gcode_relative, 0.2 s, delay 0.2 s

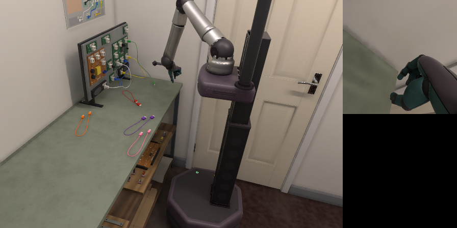R 340 -378 921, -15 -17 -97, -13 -97 19, 19, tips 15 23 124, 15 71 125, 6 43 74, -10 41 66, -21 39 60. Base. Camera 120 1258 1667, 11 -84 -53, -98 -17 7

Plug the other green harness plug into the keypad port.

G91 G1 X24.6 Y-2.5 Z-3.7 A1.9 B-2.9 C-7.5 S18.6
